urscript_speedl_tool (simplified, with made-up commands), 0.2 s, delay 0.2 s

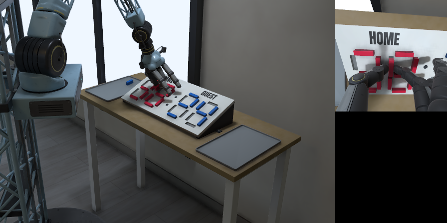R -37 712 1817, 25 95 18, 67 -4 -74, 11, tips 0 -18 175, 30 111 167, 0 16 177, -30 111 167. Base. Camera 822, 0 43 90, 100 -1 0

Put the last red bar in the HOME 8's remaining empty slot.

speedl(in_tool([0.008, -0.003, 0.013, 0.00, 0.04, 0.00]), a=5)
rq_move(255)
set_thumb([0.000, 0.000, 0.000])
set_index([0.000, 0.000, 0.000])
set_middle([0.000, 0.000, 0.000])
set_ring([0.000, 0.000, 0.000])
set_base([0.000, 0.000, 0.00])
